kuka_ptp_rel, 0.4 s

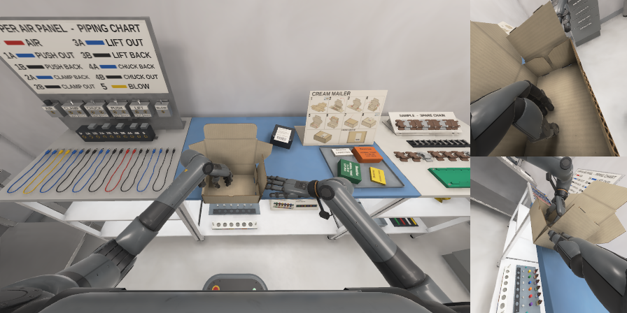R joints -12 42 -11 121 67 -58 -42, 435 -208 894, 9 14 -99, 49 85 17, 28, tips 59 103 74, 33 143 95, 6 153 101, -22 144 97. L joints 17 21 -30 100 46 -72 -28, 514 58 879, -5 2 -100, -42 91 4, 26, tips 17 -25 124, 25 -67 125, 6 -68 124, -15 -69 121. Torso joints 763. Base. Head 0 49. Camera 123 1 1516, 66 0 -75, 0 -100 0

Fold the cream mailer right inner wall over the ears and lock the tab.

R: PTP_REL {A1 8.67, A2 4.90, A3 3.62, A4 -9.29, A5 16.94, A6 -10.89, A7 -15.40}
R: GRIP(28.5)
L: PTP_REL {A1 -0.10, A2 0.07, A3 0.05, A4 0.18, A5 0.01, A6 -0.03, A7 0.00}
L: GRIP(35.0)
L: SET_index({index_x 0.1, index_y -0.9, index_z 0.3})
L: SET_middle({middle_x 0.0, middle_y -1.7, middle_z 0.4})
